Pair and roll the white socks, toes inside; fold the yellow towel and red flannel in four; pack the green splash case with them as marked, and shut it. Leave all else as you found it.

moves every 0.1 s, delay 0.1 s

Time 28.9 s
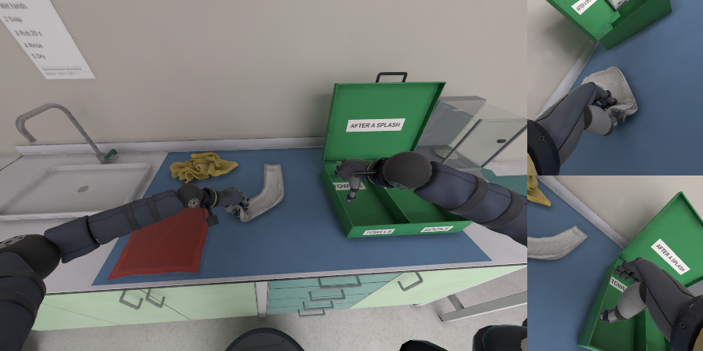C543 R562597343500599514495486599080t515499624i521594625m503595625r487595622l472596607e630563266 L476636347515598511420519444003t517455620i521439624m504436624r488436622l472434609e387581280 E494543

L501500501501500499500i500507498r500503500l501503500
Lt500493497i499508498m500504499r500503500l500503500
Lt500492497
Lr500502500
Lt501491497i500508498m500503499l500501500
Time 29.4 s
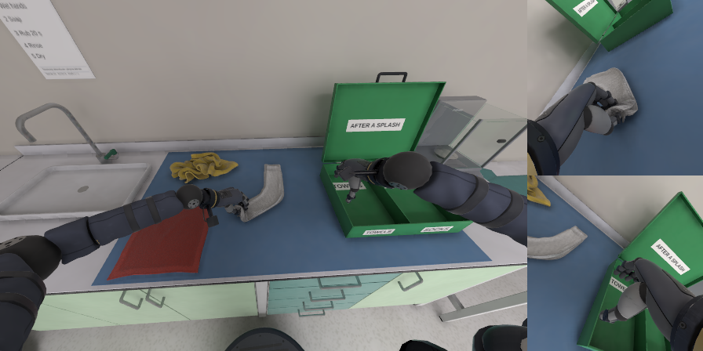C543 R562597343500599514495486599080t515499624i521594625m503595625r487595622l472596607e630563266 L476636347517598512420521444001t517455621i521439625m504439624r488441622l472439609e387581279 E494543

Li500509497m500504499r500502500l500501500
hold
Lt501490496l500502500
Li500510497
Lr500501500
Lm501504499
hold
Lt500489496m500505499
L501500498r500501500
L502500494i499511496m500505498l500501500
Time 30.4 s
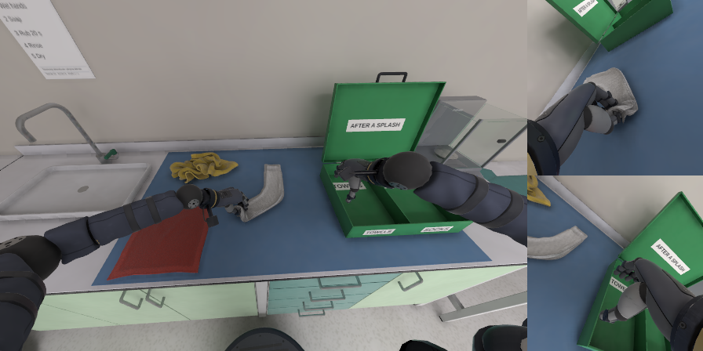C543 R562597343500599514495486599080t515499624i521594625m503595625r487595622l472596607e630563266 L476636347517598512420521444001t517455621i521439625m504440625r488443622l472441609e387581279 E494543

L504500488t500488495r500501500
L506499480
L507498475
L509497472
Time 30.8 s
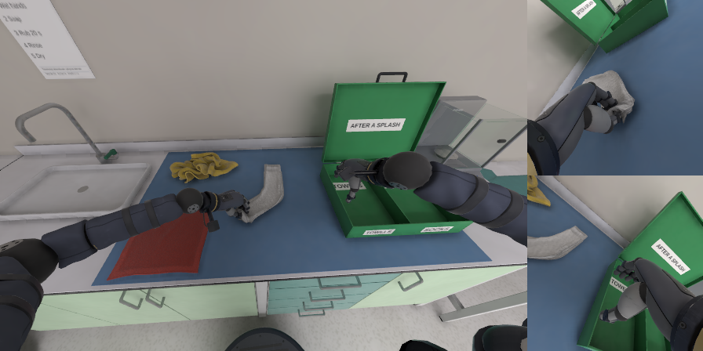C543 R562597343500599514495486599080t515499624i521594625m503595625r487595622l472596607e630563266 L478636342517598512420520444001t517455621i521439625m504440625r488444622l472442609e386582277 E494543

L510496472499500501500
L509495476497499503500
L509493483494498508500
L510490492489496514500
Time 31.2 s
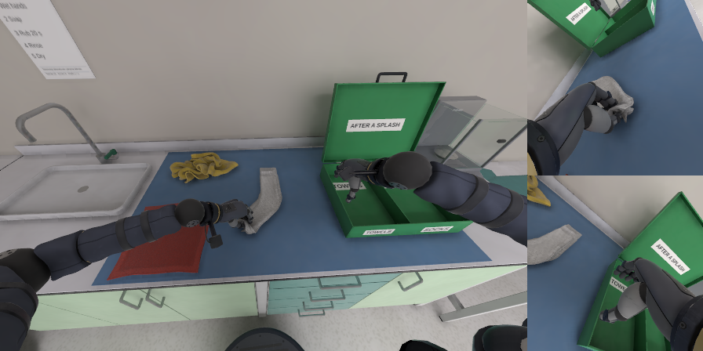C543 R562597343500599514495486599080t515499624i521594625m503595625r487595622l472596607e630563266 L482635330514598510420518443000t517455621i521439625m504440625r488444622l472442609e385585275 E494543

L511488499484494519500
L513487504481493523500e543476547
L514489508480493524500
L515494511479494524500m500505498
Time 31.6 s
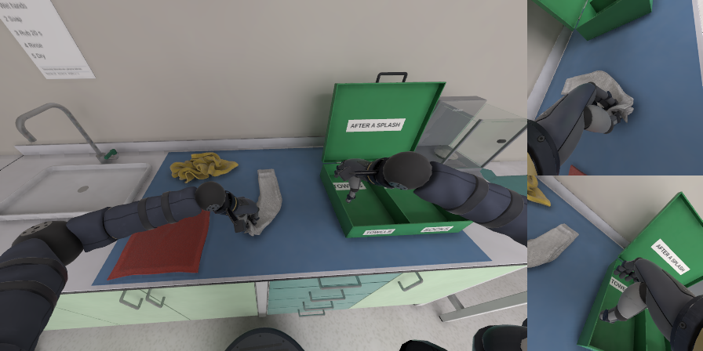C543 R562597343500599514495486599080t515499624i521594625m503595625r487595622l472596607e630563266 L485630328488599489425483436001t517455622i521439625m504440625r488444622l472442609e398578290 E494543

L515500512479496524500
L515504514479497523500r500501500
L514508514480498520500
L513510513484499517500
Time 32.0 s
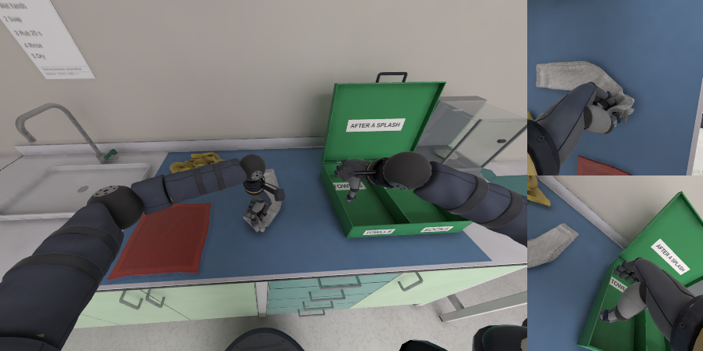C543 R562597343500599514495486599080t515499624i521594625m503595625r487595622l472596607e630563266 L491629332457580457443439444000t517456622i521440625m504441625r488444622l472442609e426571304 E494543

L510510511489500513500t500490496i500510497m501503499l500501500
L507507508t500494498i500508498
L505505506501500499500t500495498i500507498m500502499
L503503505504500496500t499499500i499504499m500501500r500497500l500498500
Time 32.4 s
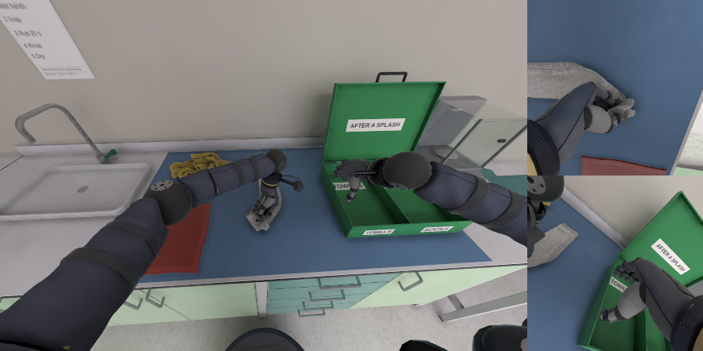C543 R562597343500599514495486599080t515499624i521594625m503595625r487595622l472596607e630563266 L495632336444561444457421457001t517456622i521440625m504441625r488445622l472443609e448571306 E494543

L503502505506500494500t499509502i500498500m500496501r500492500l500493500
L504501505507500493500t499514502i500494500m500494501r500490500
L504501505509500492500t499513501i500494500l500493500
L503499504512499489500t499511500i500493500m500490500r500493500l501492500
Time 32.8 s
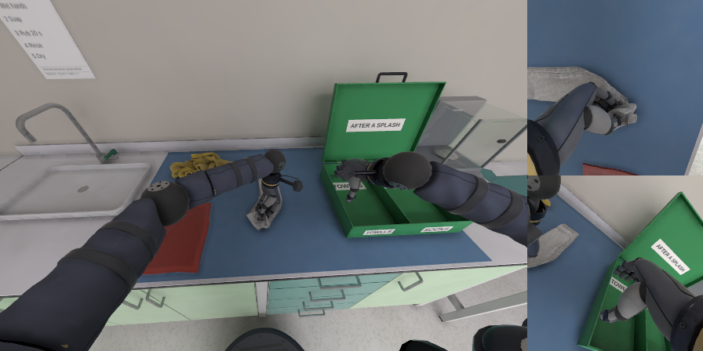C543 R562597343500599514494486599080t515499624i521594625m503595625r487595622l472596607e630563266 L497633339449569449451428451010t516464624i521439625m504440625r488438622l472438609e446571306 E494543

L502498503515499485500t500505500r500496500
L502497502516500483500t500506500i500492500m500488500r500494500l500493500e458504495
L502496502517500483500t500505501i500494501m500490501r500495500l500495500
L502496502517500483500t500506500i500494500m500490500r500495500l500494500
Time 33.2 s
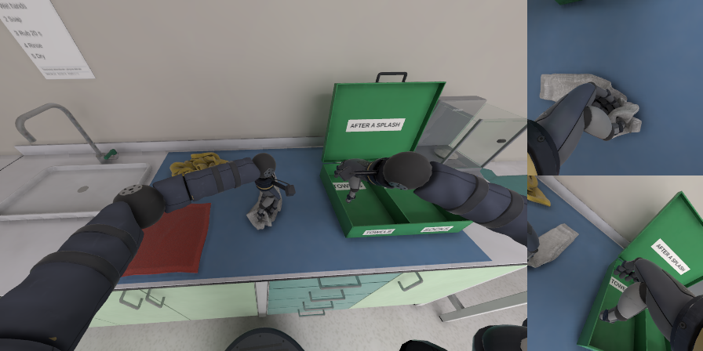C543 R562597343499599514494486599080t515499624i521594625m503595625r487595622l472596607e630563266 L499633341466588466439452438029t515474624i521432625m504430625r488431622l473429609e430573305 E494543

L502496502517500482500t500506500i500495500m500495500r500494500l500494500
L501495502517500482500t500505500i500496500m500499500l500495500
L500492501517500483500t500506500i500495500m500499500r500494500l500494500
L500485499516500484500i500496500
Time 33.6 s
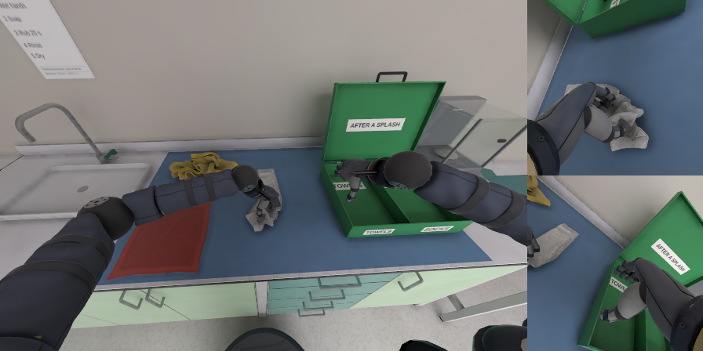C543 R562597343499599514495486599080t515499624i521594625m503595625r487595622l472596607e630563266 L501631343491599491430487429044t515481624i521425625m504421625r488424622l472422609e414578299 E494543

L499479498515500485500t500505500i500495500m500497500r500495500l500495500
L496479496513500487500t500505500i500496500m500496500r500496500l500496500
L493483493511500489500t500505500i500495500m500496500r500495500l500496500
L489490489507500493500t500505500i500495500m500496500r500496500l500497500
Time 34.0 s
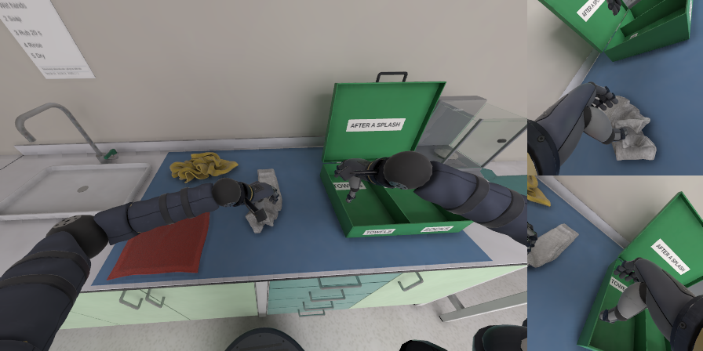C543 R562597343499599514494486599080t515499624i521594625m503595625r487595622l472596607e630563266 L501623343514598514431520430054t515487624i521419625m504419625r488418622l472415610e402583291 E494543

L487496487504500495500t500505500i500495500m500496500r500496500l500496500
L487500486503500497500t500504500i500496500m500496500r500496500l501499500
L487501487503500498500t500504500i500496500m500496500r500496500l500497499
L491500491502500498500i500498500
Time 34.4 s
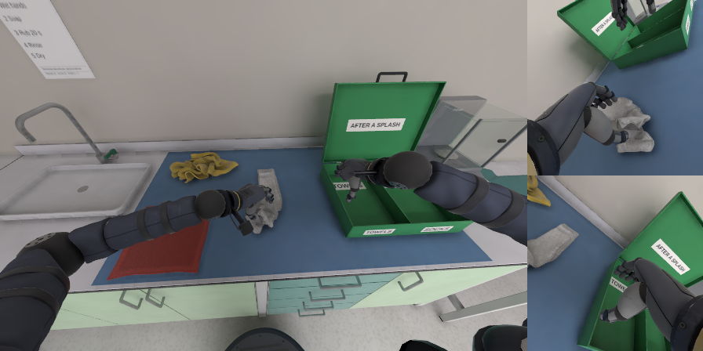C543 R562597343500599514494486599080t515499624i521594625m503595625r487595622l472596607e630563266 L496620337522595523433532433066t514494624i521412625m504413625r487412622l473412610e392586281 E494543

L494500495
hold
L499501500500500500500
hold
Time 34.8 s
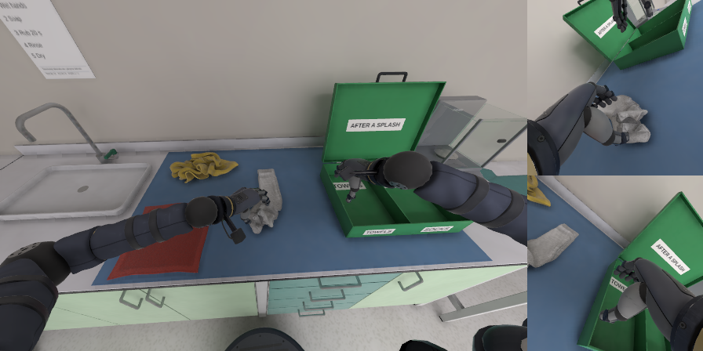C543 R562597343500599514495486599080t515499624i521594625m503595625r487595622l472596607e630563266 L494620335524594524434534433070t514496624i521411625m504411625r487411622l472410609e390587279 E494543

L500500500
hold
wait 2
L499507504500503500500t501503500i500497500m500497500r500497500l500496499
L498514509499505501500t501504500i500496500m500496500r500496500l500495498e499492504
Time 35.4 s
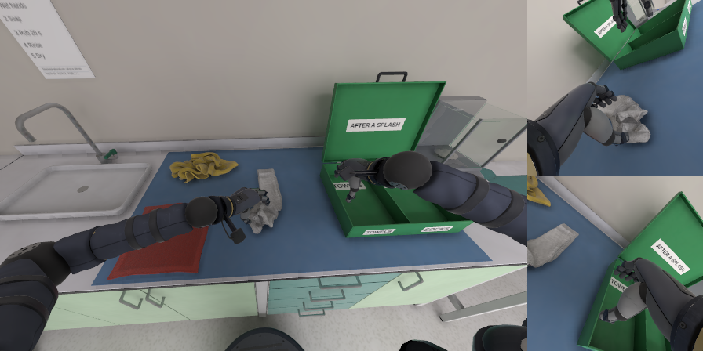C543 R562597343500599514495486599080t515499624i521594625m503595625r487595622l472596607e630563266 L494620335524594524434534433070t514496624i521411625m504411625r487411622l472410609e390587279 E494543

L497521511498505502500t500505500i500495500m500495500r500495500l500495498
L498525510498505502500t500503500
L498522506
L499515502500501500500
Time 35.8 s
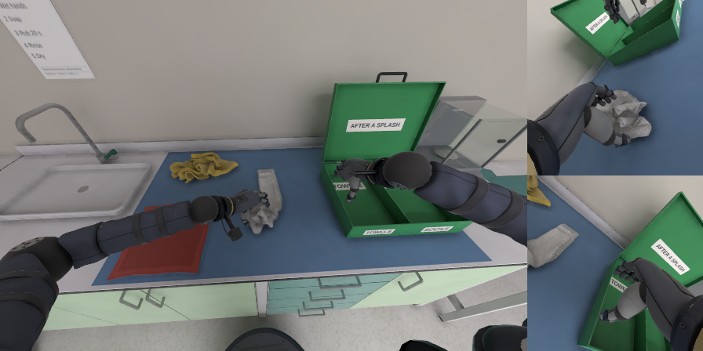C543 R562597343500599514494486599080t515499624i521594625m503595625r487595622l472596607e630563266 L493629339523595520428531438080t515500624i521406625m504406625r487405622l472404607e391585281 E494543

L500509499
Li500501500m500501500r500502500l500502501
Lt500495500i500503500m500502500
L500502500501500499500t501489501i500506501m500503501r500505500l500504501
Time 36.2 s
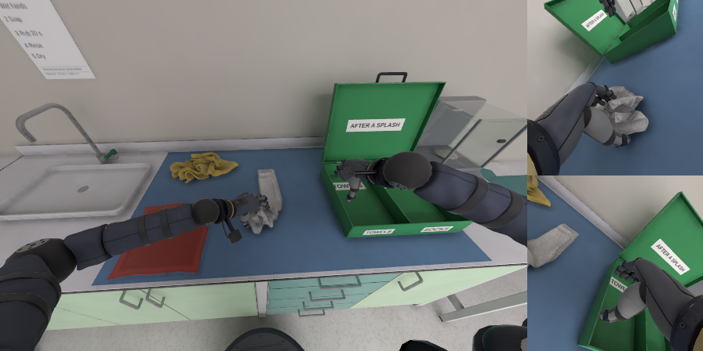C543 R562597343500599514494486599080t515499624i521594625m503595625r487595622l472596607e630563267 L493633340523595520427531438080t515500624i521406625m504406625r487405622l472405607e392586281 E494543

L499502500t501481500i500510500m500505500
L499502500501500499500t501481500i500509500m500506500r500506500l500505501
L500501500501500498500t501483498i499510499m500507499r500506500l500505501
L499500500t500490498i500509499m500509499r500511500l500510501
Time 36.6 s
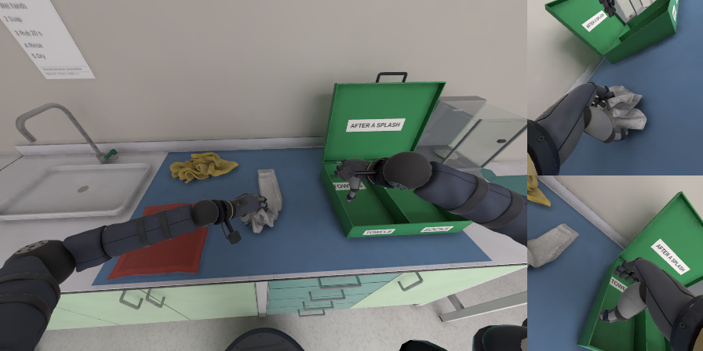C543 R562597343500599514495486599080t515499624i521594625m503595625r487595622l472596607e630563266 L492633339524595521428532439056t516484625i521416625m504411625r487411622l472409608e391587280 E494543

L499500499501500499500t499510500i500498500m500502500r500502500l500502501
L499500499502500499500t499511501i500497501m500502501r500502500l500501500
L499501499502500498500
L500501499501500498500t500501500i500503500m500504500r500503500l500503500
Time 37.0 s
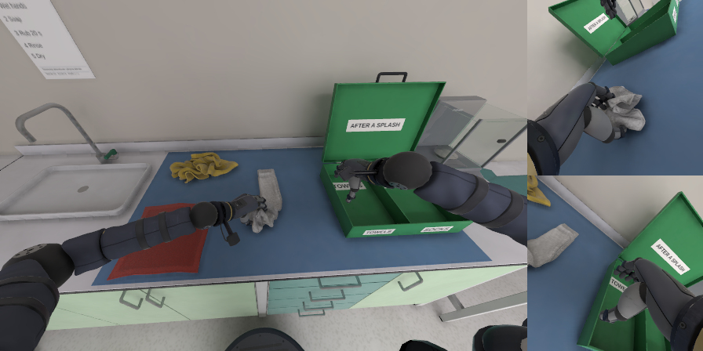C543 R562597343500599514495486599080t515499624i521594625m503595625r487595622l472596607e630563266 L492633339526594523428535440053t515485624i521418625m504417625r487417622l472415610e390588278 E494543

L500501499502500498500t500497500i500502500m500501500r500506500l500505500
L499502499503500497500t501491499i500505499m500502499l500506500
L499502499503500496500t501484498i500507499m500503499r500504500
L500502500503500496500t501484498i500508499m500504500r500503500l500503500
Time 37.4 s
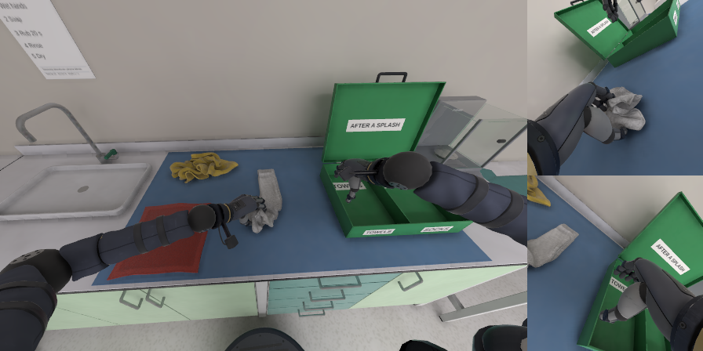C543 R562597343500599514495486599080t515499624i521594625m503595625r487595622l472596607e630563267 L492633339529592526430539441048t515483624i521421625m504419625r487422622l472420609e390590276 E494543

L499501500503500497500t501484497i500509499m500506500r500504499l500504500
L499500499503500497500t501490498i500507499m500506500r500505499l500505500
L499500498503500496500t499510502i500500501m500504500r500503500l500503500
L499501499503500496500t499511503i500500501m500504500r500504500l500504500
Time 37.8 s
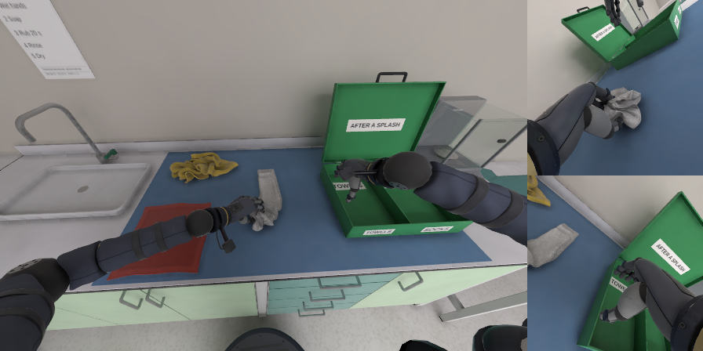C543 R562597343500599514495486599080t515499624i521594625m503595625r487595622l472596607e630563266 L492634339534589530432545443020t516464621i521432624m504426625r488427621l472425609e389593273 E494543

L499501499503500495500m500504501
L499501499504500495500t500499501i500504500r500505500l500504500
L499502499505500495500m500504500r500503500
L499503499505500495500t500497500i500502500m500501500r500505500l500505500
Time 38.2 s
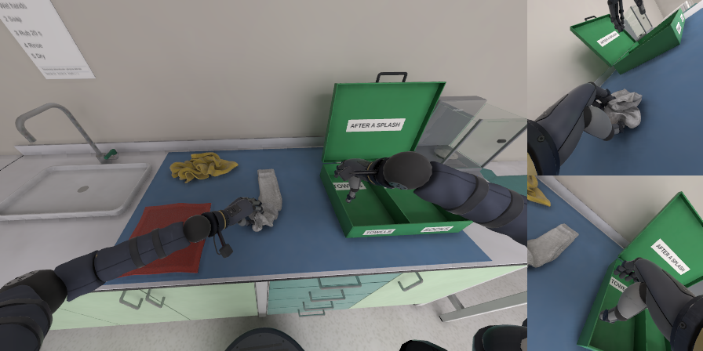C543 R562597343500599514495486599080t515499624i521594625m503595625r487595622l472596607e630563266 L492634339540585534435553445027t515474624i521432625m504431625r488431621l472429609e388597268 E494543

L499503499504500494500t501490498i500505499m500503499r500505500l500505500
L499503500504500494500t501488497i500506499m500504499l500505500
L499502500505500495500t501484495i500509498m500505498r500503500
L499501499504500496500t501490497m500504499r500502500l501502500
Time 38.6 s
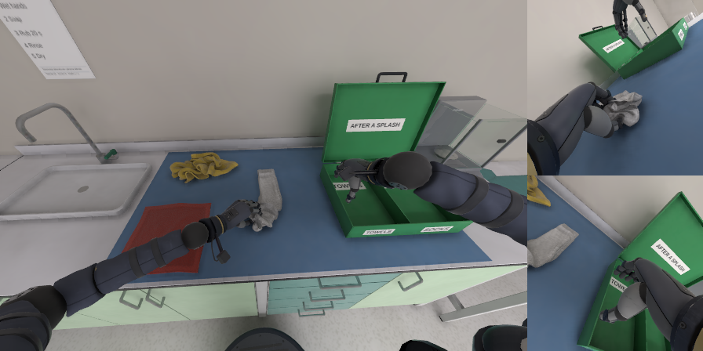C543 R562597343500599514494486599080t515499624i521594625m503595625r487595622l472596607e630563266 L491635339547579539440562449014t516464623i521438624m504434625r488437622l472435609e389602263 E494543

L499501499503500497500t499507503i500499501m500501501r500503500l501504500
L500501499t499506504i500500502m500502502r500505500l500505500
L500500498t499504503i500501501m500503501r500505500l500505500
L501499495499500501500t500498501i500504500m500505500r500505500l500505500
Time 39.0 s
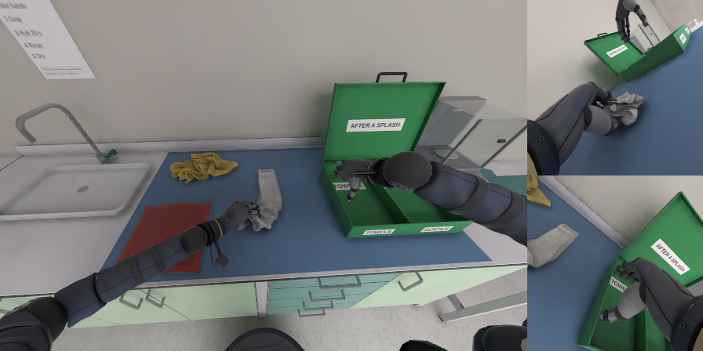C543 R562597343500599514495486599080t515499624i521594625m503595625r487595622l472596607e630563266 L491635338551575543443567452011t515464624i521439625m504437625r488441622l473440609e390605259 E494543

L501499487497500503500t500495500i500506500m500505500r500505500l500505500
L502498478495500505500t500494500m500505500r500505500l500505500
L502497471494500507500t500494500i500506500m500505500r500505500l500506500
L503496468493500508500t500493499i500508499m500506500r500505500l500505500
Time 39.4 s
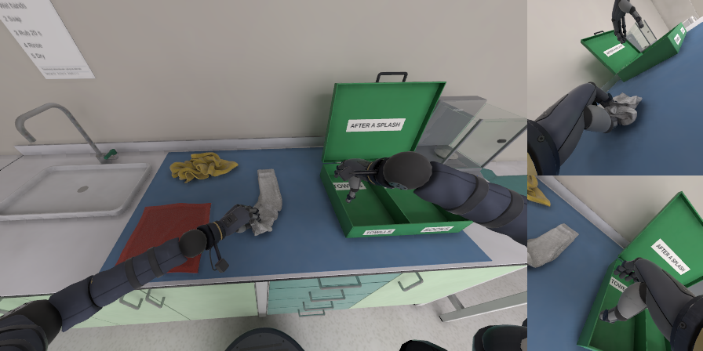C543 R562597343500599514495486599080t515499624i521594625m503595625r487595622l472596607e630563266 L492634331546580539439561449003t515462625i521443626m504444626r487448622l472447609e387604256 E494543

L504495468492499509500t500492499i500509498m500506499r500504500
L504495471491498510500t500496498i500505498m500507499e499496505
L506493481488496513500m500507499
L509491493485492515500t502486496i499509497m500503498
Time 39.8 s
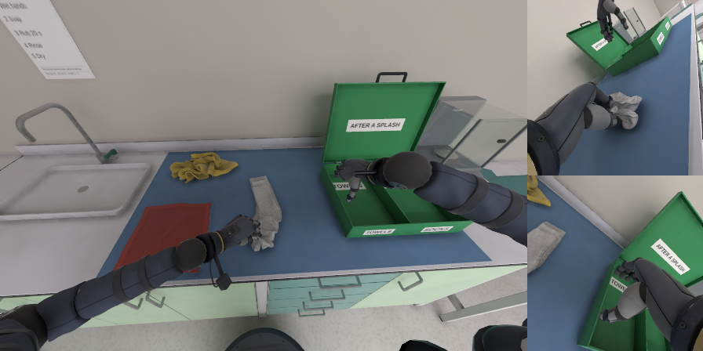C543 R562597343500599514495486599080t515499624i521594625m503595625r487595622l472596607e630563266 L493633319536588531434547442001t514463626i522446627m504447626r487452622l472451609e386603256 E494543

L512491504481489518500t502477493i498513496m501504497
L513491511478487519500t503471489i498516494m501505496
L514490516476485518500
L515491518476484517500m500507496
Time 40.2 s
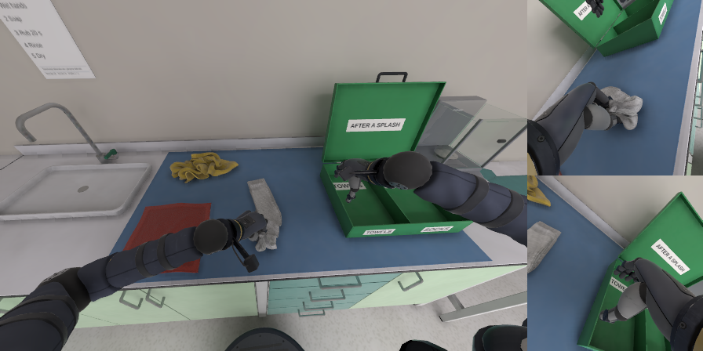C543 R562597343500599514495486599080t515499624i521594625m503595625r487595622l472596607e630563266 L496630318509599508437512424000t514462626i522446627m504447626r487453622l472451609e400602275 E494543

L515493519476485517500
L514495519475487516500e551472538
L511499519474489514500t504473489e542461535
L508503520473490513500e539461528
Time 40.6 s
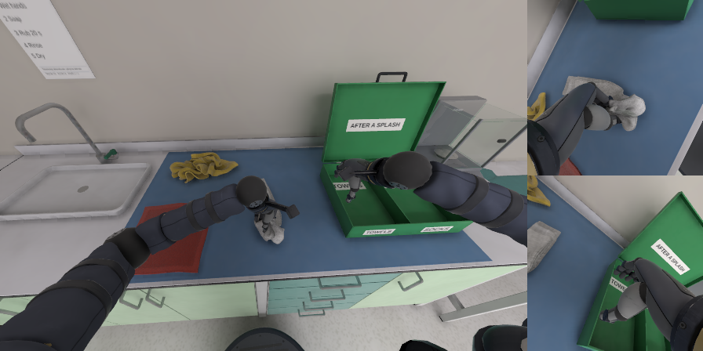C543 R562597343500599514495486599080t515499624i521594625m503595625r487595622l472596607e630563267 L502626325487594470457467416000t513461626i523447627m504447626r487453622l472451609e424593294 E494543

L505506519474492511500e540468520
L505509518477495510500e542470514
L504510516481497508500t504476491i497514495m501506497r500499500l500499500e542474509
L504509515485498505500t503485495i498509497m501505498r500498500l500498500e541481503
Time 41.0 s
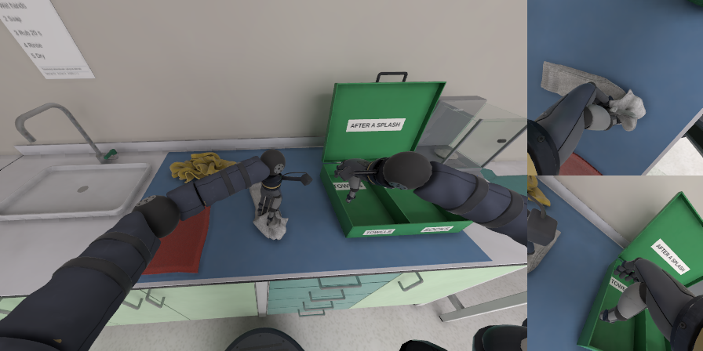C543 R562597343500599514495486599080t515499624i521594625m503595625r487595622l472596607e630563266 L505628331476572435476431432000t513461626i523447626m503447626r487453622l472451609e442578304 E494543

L503507512t502501498i499494500m500495499r500493500l500489500e528488501
L501505509501499500500t502503499i500493500m500496499r500494500l500490500e509493501
L500503507506500498500t502504498i499492499m500494499r500493500e495497502
L500502506507500498500t502506499i500492498m500495500r500495500l501495500
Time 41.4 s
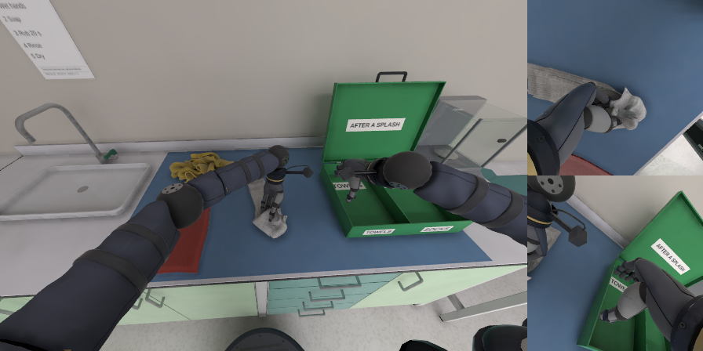C543 R562597343499599514495486599080t515499624i521594625m503595625r487595622l472596607e630563266 L506630336475562426480422441004t514463625i521444627m504444625r487447622l472442609e454572305 E494543

L501501506509500497500t501506500i500494498m500494500r500492500l500494500
L502501505512500496500i500497500l500495500
L501499505516499495500t500508500i500494500m500492500r500491500l500492500
L500497504520499493500t499504500i500497500m500496500r500494500l500496500
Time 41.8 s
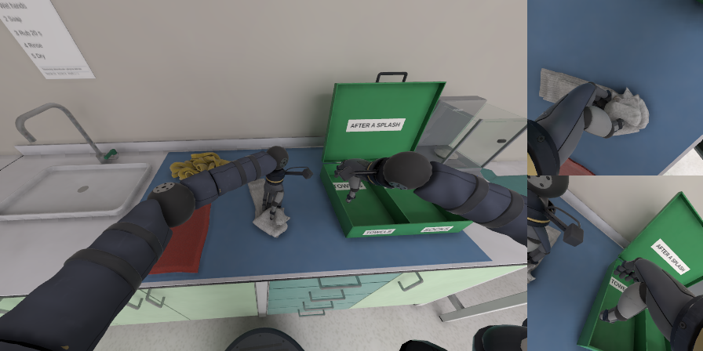C543 R562597343499599514495486599080t515499624i521594625m503595625r487595622l472596607e630563266 L507632339477573435476432431017t516469624i521436625m504437625r487439622l472436609e448572305 E494543

L500496503523500492500t499508500i500493500m500492500r500491500l500492500
L500496502523500492500t500502500i500498500m500498500r500496500l500498500
L501496502523500492500t500507500i500493500m500493500r500493500l500493500e469500496
L502496502524500492500t500501500i500498500m500498500r500498500l500499500
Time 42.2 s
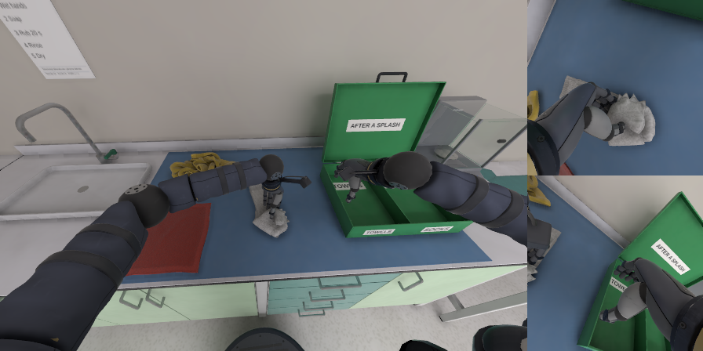C543 R562597343500599514494486599080t515499624i521594625m503595625r487595622l472596607e630563266 L508631343489594467470465411031t515476624i521430625m504430625r487430622l472428609e430573305 E494543

L502494502523500492500t500507500i500493500m500493500r500493500l500492500
L500491501522500492500t500501500i500499500m500498500r500498500l500498500
L499484500522500492500t500508500i500493500m500493500r500493500l500492500
L500477498521500493500t500501500i500499500m500498500r500498500l500498500
